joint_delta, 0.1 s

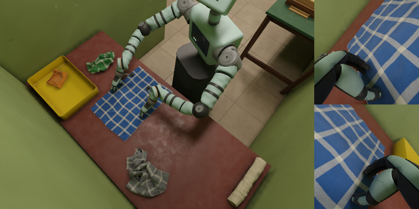R joints 66 28 -58 61 63 -56 41, 653 -86 17, 0 0 -100, 93 38 0, 46, tips 13 10 104, 18 69 105, 4 69 105. L joints 65 45 -74 96 58 -92 123, 555 168 18, 0 0 -100, -93 -37 0, 46, tips 13 -10 105, 18 -69 105, 3 -68 105. Torso joints 234. Base. Camera 697 606 1178, -19 -36 -91, -90 44 1

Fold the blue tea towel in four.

R498500500499499505497501t500500500i500500500m500500500 L497499499498496504499499t500500500i500500500m500500500 B500500500
